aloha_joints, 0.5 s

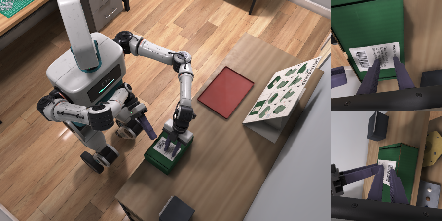R joints 118 -9 -114 122 -118 103 47, 436 -15 109, 86 -22 -46, -47 -2 -88, 14. L joints 93 16 -84 71 -78 80 -33, 540 -16 87, 1 -35 -94, 100 3 0, 34. Torso joints 296. Base. Camera 795 -418 1348, -28 39 -88, 79 62 2
[1.628, 0.276, -1.466, 1.241, -1.365, 1.405, -0.575, 0.26, 2.058, -0.155, -1.989, 2.135, -2.057, 1.799, 0.828, 0.11, 0.296, 0.000, 0.000, 0.000]

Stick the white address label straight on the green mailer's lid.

[1.649, 0.355, -1.483, 1.466, -1.360, 1.374, -0.428, 0.26, 2.208, 0.174, -1.766, 2.141, -1.680, 1.664, 0.392, 0.11, 0.298, 0.000, 0.000, 0.000]
